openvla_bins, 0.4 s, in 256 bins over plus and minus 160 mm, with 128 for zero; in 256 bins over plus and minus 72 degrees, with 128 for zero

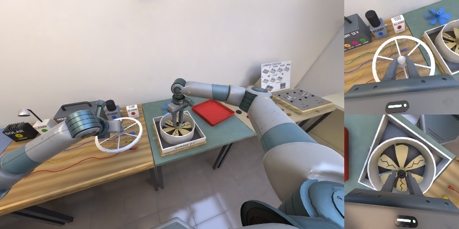R 34 56 751, 0 76 65, -76 42 -49, 39. L -284 79 604, -6 19 98, 100 -6 7, 31. Camera 610, 0 -76 -65

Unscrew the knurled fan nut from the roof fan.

128 128 128 128 189 181 77 128 128 128 128 128 128 41
